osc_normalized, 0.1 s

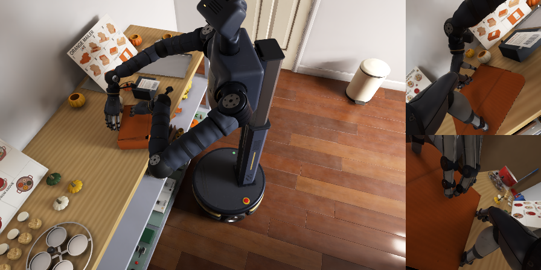R 595 -102 915, 9 -1 -100, 15 99 0, 96, tips 15 -12 123, 21 106 124, 3 107 125, -13 107 122, -28 105 102. L 446 -52 973, 15 -10 -98, -83 53 -18, 96, tips 15 12 123, 21 -106 124, 4 -106 125, -12 -107 122, -28 -105 102. Base. Camera 250 818 1951, -6 -59 -81, -99 14 -3

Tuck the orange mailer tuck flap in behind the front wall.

[0.000, 0.000, 0.000, 0.000, 0.000, 0.000, -1.00, 0.000, 0.000, 0.000, 0.000, 0.000, 0.000, 0.000, 0.000, 0.000, 0.000, 0.000, 0.000, 0.000, 0.000, 0.000, -0.010, 0.001, -0.058, -0.022, -0.027, -0.001, -1.00, 0.000, 0.000, 0.000, 0.000, 0.000, 0.000, 0.000, 0.000, 0.000, 0.000, 0.000, 0.000, 0.000, 0.000, 0.000, 0.000, 0.000, 0.000]
